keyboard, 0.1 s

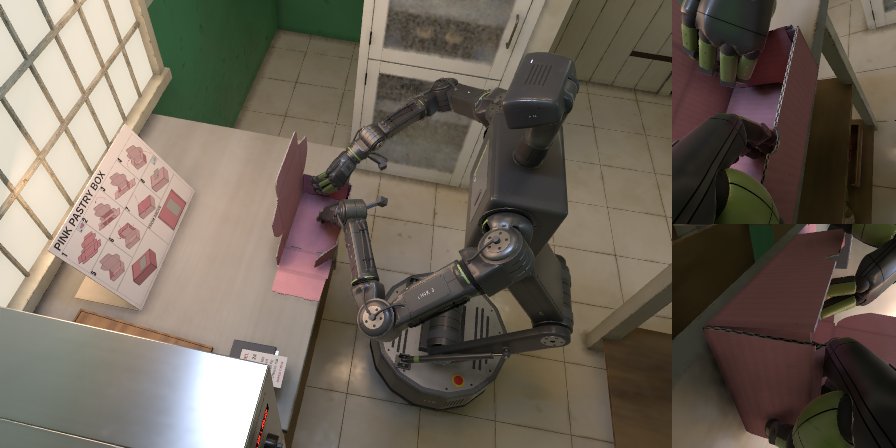R 3 1241 996, -75 64 15, -19 1 -98, 14, tips 15 34 124, 21 64 124, 8 62 125, -12 60 121, -28 63 109. L 66 1261 835, 5 99 -12, 44 -13 -89, 96, tips 15 13 123, 21 -106 124, 4 -106 125, -12 -107 122, -28 -103 103. Base. Camera 2075, 4 83 56, 100 -4 0

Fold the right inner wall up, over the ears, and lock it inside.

R> a1 f1 s2 z5 thumb -1 -9 0 index 0 6 0 middle -2 4 0 ring 0 5 0 little 0 5 0 L> a2 s1 e2
